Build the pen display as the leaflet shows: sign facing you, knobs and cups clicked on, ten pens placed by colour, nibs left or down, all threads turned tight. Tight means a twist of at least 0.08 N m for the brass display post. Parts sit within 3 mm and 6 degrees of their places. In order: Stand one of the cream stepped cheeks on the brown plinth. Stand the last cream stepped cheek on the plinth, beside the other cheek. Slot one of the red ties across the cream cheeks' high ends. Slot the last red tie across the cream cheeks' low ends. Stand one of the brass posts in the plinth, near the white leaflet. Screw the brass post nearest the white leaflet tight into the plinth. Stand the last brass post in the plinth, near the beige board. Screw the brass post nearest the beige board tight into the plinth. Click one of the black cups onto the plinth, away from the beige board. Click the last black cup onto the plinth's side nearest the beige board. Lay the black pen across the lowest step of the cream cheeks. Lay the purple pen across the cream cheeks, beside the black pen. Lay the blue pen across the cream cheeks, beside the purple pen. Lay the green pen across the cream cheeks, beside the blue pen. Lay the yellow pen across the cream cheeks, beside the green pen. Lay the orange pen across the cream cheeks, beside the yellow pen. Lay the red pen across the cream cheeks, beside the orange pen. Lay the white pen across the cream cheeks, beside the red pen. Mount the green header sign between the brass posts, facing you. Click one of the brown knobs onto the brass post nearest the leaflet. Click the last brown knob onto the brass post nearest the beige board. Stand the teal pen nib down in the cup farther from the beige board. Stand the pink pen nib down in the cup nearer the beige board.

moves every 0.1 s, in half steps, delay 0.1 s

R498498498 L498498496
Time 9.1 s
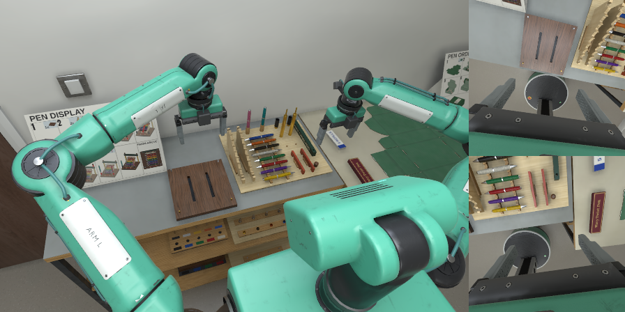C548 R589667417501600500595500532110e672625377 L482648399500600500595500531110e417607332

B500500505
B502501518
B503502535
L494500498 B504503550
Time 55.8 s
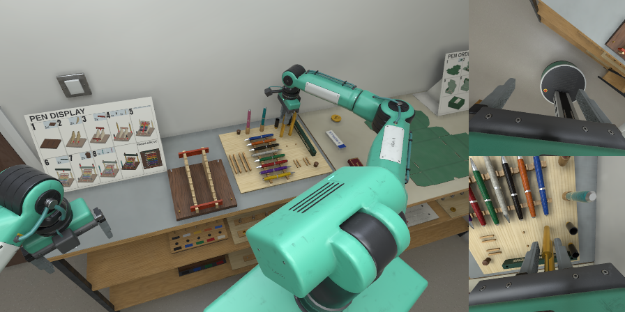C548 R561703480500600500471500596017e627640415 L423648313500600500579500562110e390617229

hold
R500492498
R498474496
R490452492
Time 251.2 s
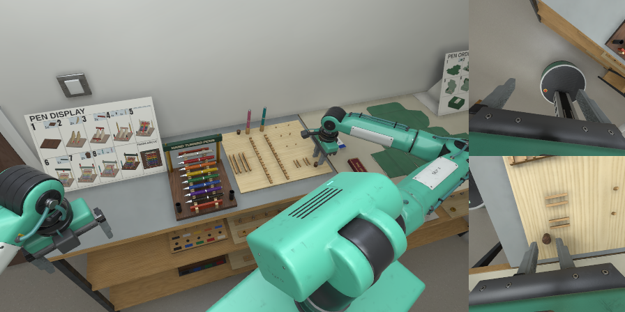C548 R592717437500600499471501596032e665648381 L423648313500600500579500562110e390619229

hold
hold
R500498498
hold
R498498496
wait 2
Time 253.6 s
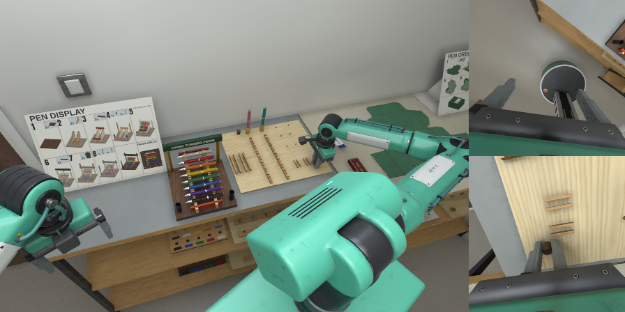C548 R591724437500600500471500596017e664647383 L423648313500600500579500562110e390619229

R420444491
R402448492
R396452492
R394456490e431478571 Le500500504
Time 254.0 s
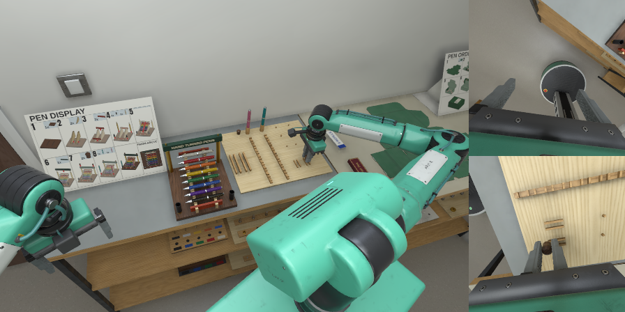C548 R577713436500600500471500596017e658646391 L423648313500600500579500562110e390619229

R394458490e425468569
R394458490e422470565
R393462488e412476563
R394462490e412474557
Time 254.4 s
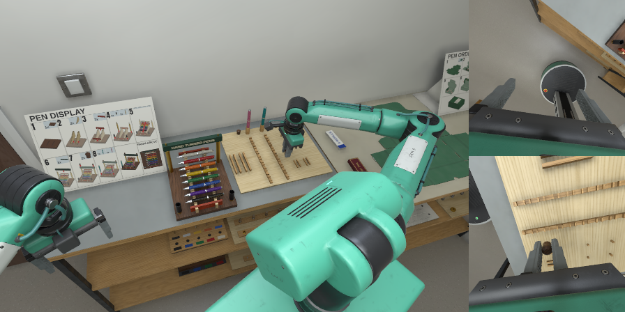C548 R555704434501600500471500596017e643641405 L423648313500600500579500562110e390619229

R394464490
R394464490
R392464490
R392464490
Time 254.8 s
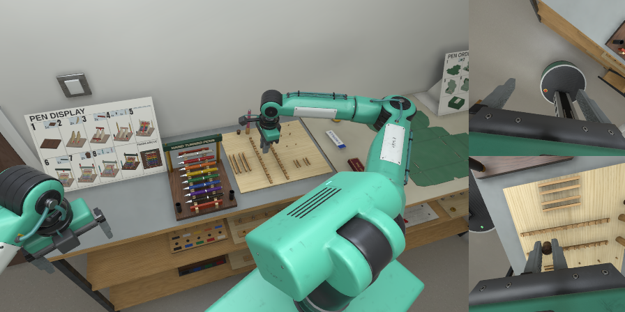C548 R532697432501600500471500596017e624636416 L423648313500600500579500562110e390619229

R392468490e393472530
R392468490
R394468490
R394470490
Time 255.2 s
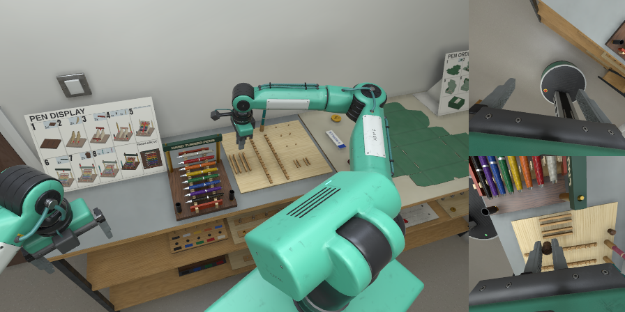C548 R509690430501600500471500596017e602631422 L423648313500600500579500562110e390619229

R392470490e388484506
R392470490e388480498
R392472490500500502500e388482492
R392474490e387488486
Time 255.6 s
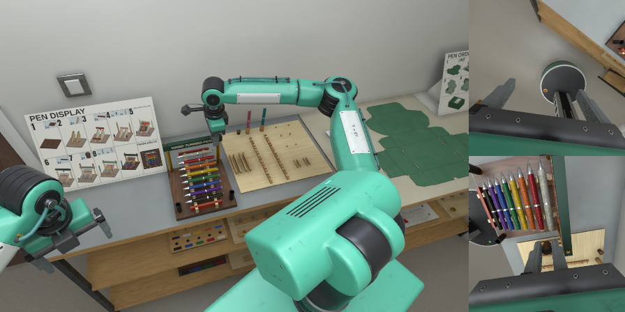C548 R486684428501600500471500596017e579627423 L423648313500600500579500562110e390619229

R392476492
R392480492
R396484492
R406490492
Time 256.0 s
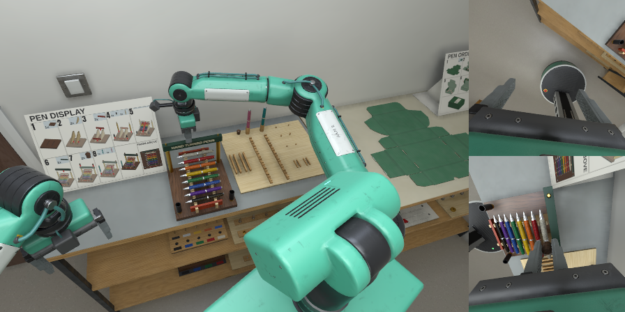C548 R463680426501600499471501596017e556625419 L423648312500600500579500562110e390619229

R424500493e413502465
R452512496e443508476
R478518499e470516489
R496514502e486512497
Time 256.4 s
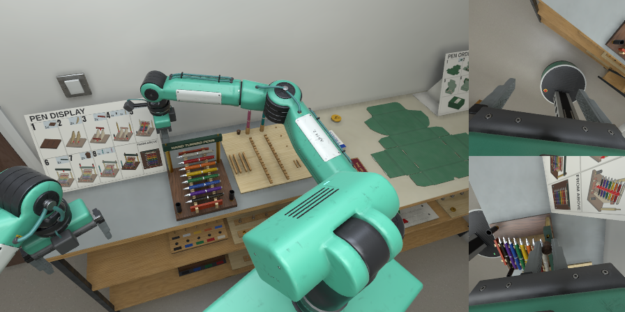C548 R445680425501600500471501596017e539625413 L423648312500600500579500562110e390619229

R502504502
hold
hold
hold
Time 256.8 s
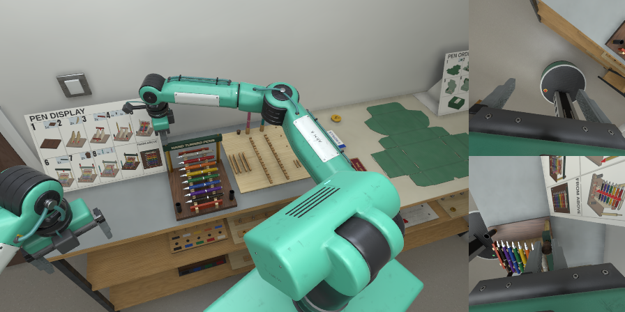C548 R444682425500600500471500596017e538627413 L423648312500600500579500562110e390619229

hold
R506498500
R508498500
hold
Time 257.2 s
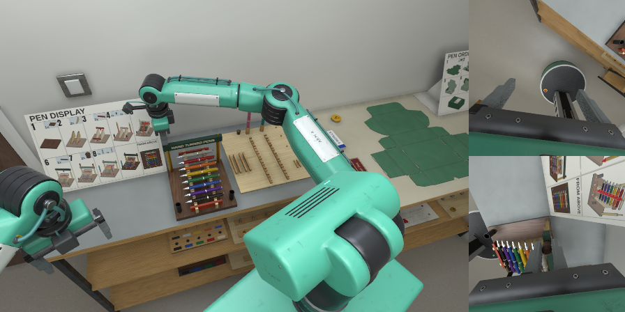C548 R444682425500600500471500596017e538627413 L423648312500600500579500562110e390619229

R504498500
hold
hold
R502502500
R502506500
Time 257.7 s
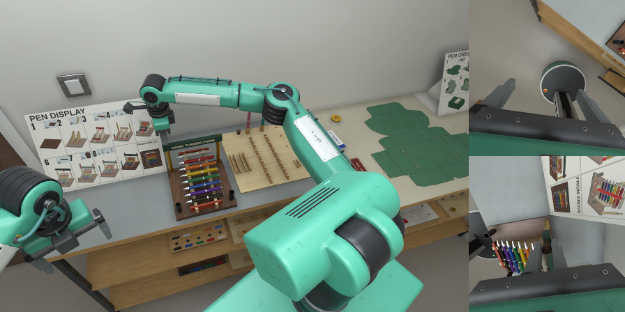C548 R445682425500600500471500596017e538627413 L423648312500600500579500562110e390619229

R502508500
R502508500
R502510500
R504510500
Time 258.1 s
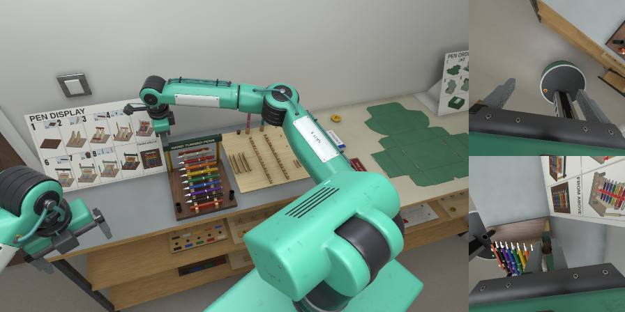C548 R445684425500600500471500596017e538628413 L423648312500600500579500562110e390619229

R504510500
R504510500
R504512500
R504518500
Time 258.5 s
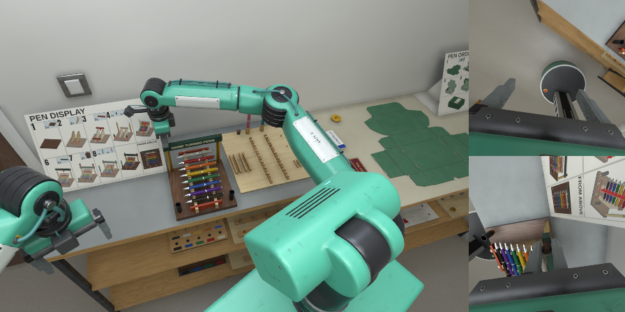C548 R445685425500600500471500596017e538629413 L423648312500600500579500562110e390619229

hold
hold
R504508502
R504500500
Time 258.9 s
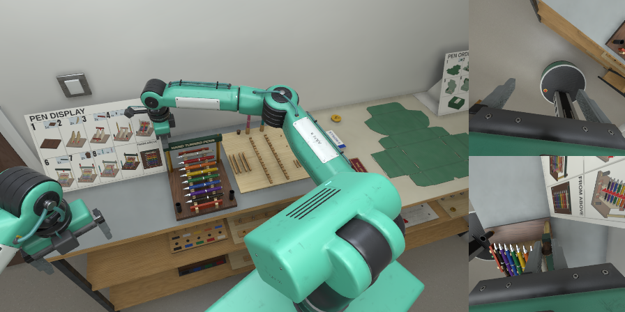C548 R445686425500600500471500596017e538629413 L423648312500600500579500562110e390619229

R504494500
R504490500
hold
hold
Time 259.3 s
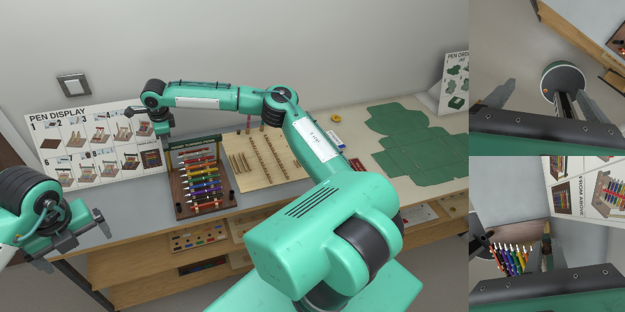C548 R445686425500600500471500596017e538629413 L423648313500600500579500562110e390619229

R504496498
hold
hold
hold
R504498500
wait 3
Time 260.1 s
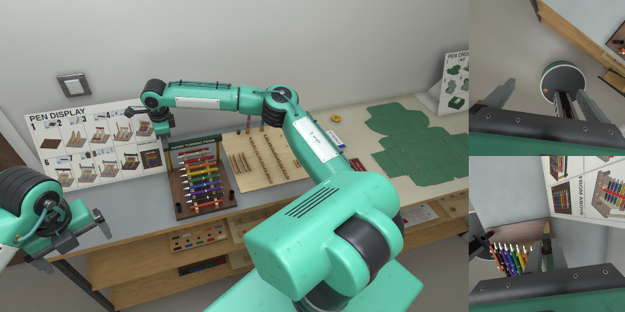C548 R445686425500600500471500596017e538629413 L423648312500600500579500562110e390619229

R504498500500500500511
hold
hold
hold
R502492498
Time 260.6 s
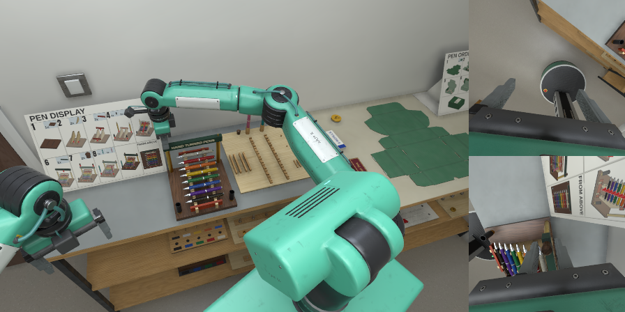C548 R445686425500600500471500596028e538629413 L423648312500600500579500562110e390619229

R502470498
R510454506500500498500
R541466532502500492500
R572494557503500486504e531496513
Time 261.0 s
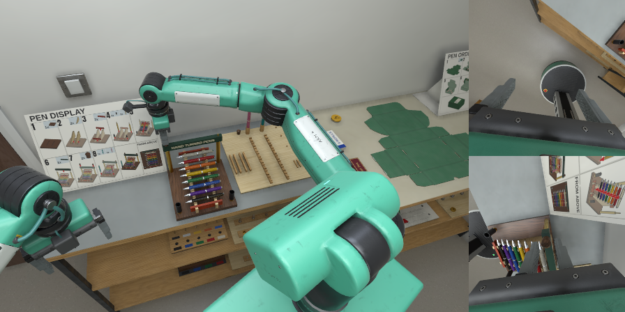C548 R446680426501600500471500596028e538627413 L423648312500600500579500562110e390619229

R589518573505500484500e539504519
R591530575505500482500e539508517
R589538573505500482500e535512515
R587538571505500482500e531514513
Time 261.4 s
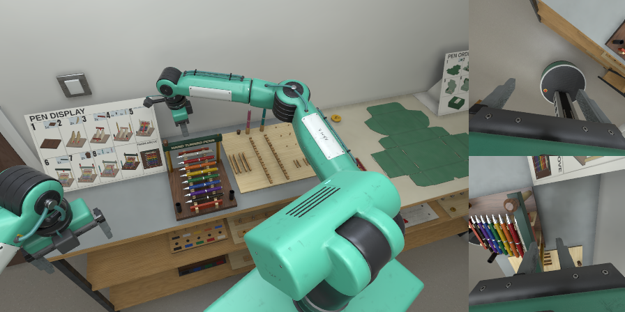C548 R463684441513599503471501596032e546627416 L423648313500600500579500562110e390619229

R587542571505500484500e531522515
R587542571505500484500e527522513
R589546571505500482500e520524511
R585546569505500482500e516524507
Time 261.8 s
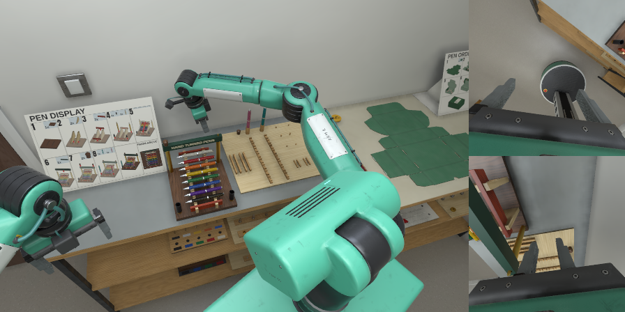C548 R481693456525596507471501596032e554630420 L423648312500600500579500562110e390619229

R585548569505500484500e514528509
R581550567505500484500e510528506
R581552567505500484500e506530504
R576554563505500486500e502534504
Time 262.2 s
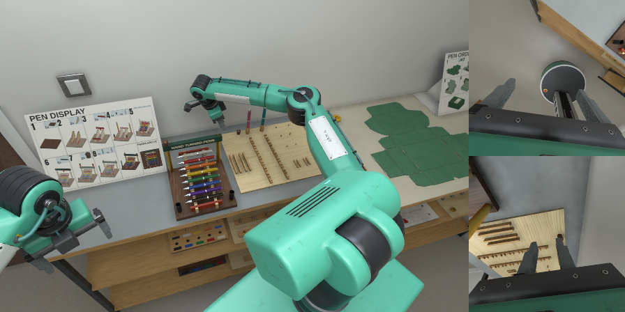C548 R498704471537592510471501596032e559635422 L423648312500600500579500562110e390619229

R566554554506500488500
R552548540504500490500
R531542523
R514532509502500496500
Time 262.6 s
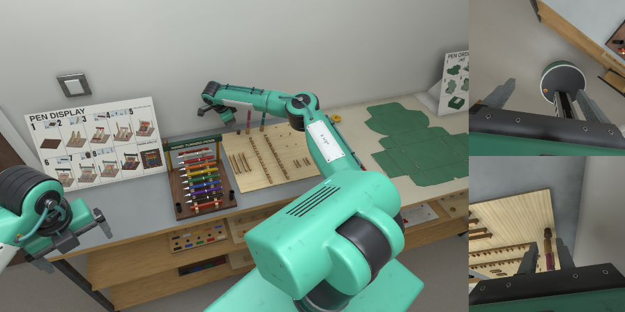C548 R509714481544589512471501596032e560641423 L423648313500600500579500562110e390619229

R504516502
R502504498
hold
hold
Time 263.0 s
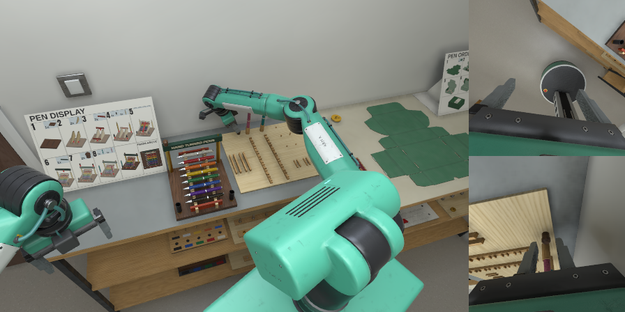C548 R511719483546588513471501596032e559644422 L423648312500600500579500562110e390619229

hold
hold
R500498496
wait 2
R502500498
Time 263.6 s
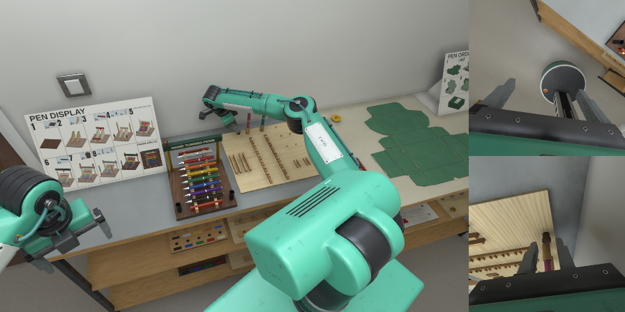C548 R510719482546588513471501596032e559644422 L423648312500600500579500562110e390619229

R508510500
R514522501
R518528503
R516524503
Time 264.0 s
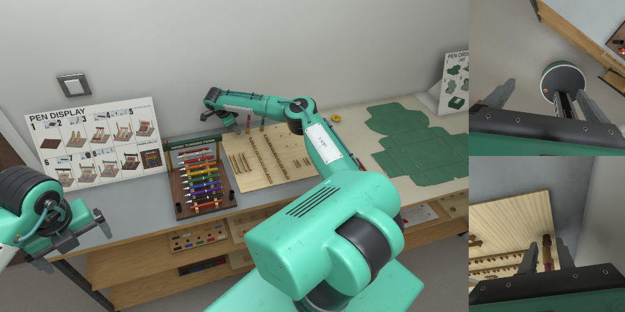C548 R512722483546588513471501596032e559646423 L423648312500600500579500562110e390619229

R512516502
hold
R504500498
R502498498500500502468
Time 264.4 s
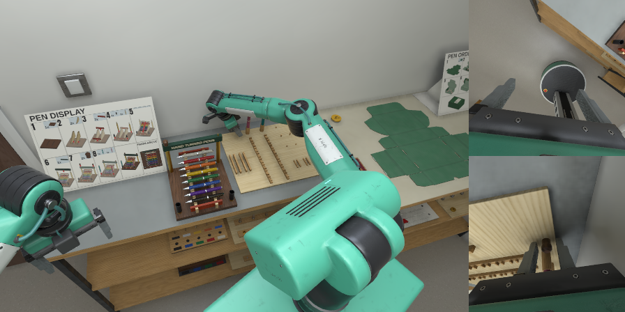C548 R514725483546588513471501596032e561648423 L423648313500600500579500562110e390619229

hold
hold
hold
R502494498
R502476498
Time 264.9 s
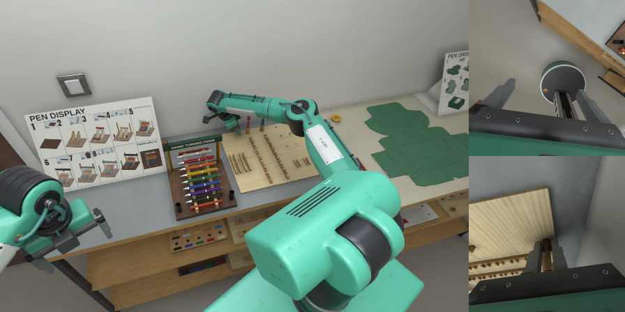C548 R514725483545588513471501596017e561648423 L423648313500600500579500562110e390619229

R500452496e498472500 Le500500506
R493430480
R485416463
R476416443
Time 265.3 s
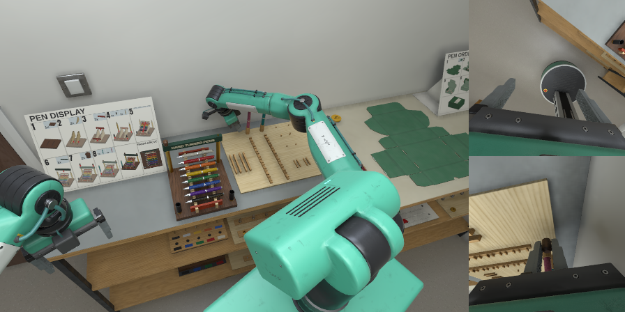C548 R513719483545588513471500596017e563642423 L423648313500600500579500562110e390619229

R469422431
R465426425e498456494
R463428423e490456492
R463430421e486458491
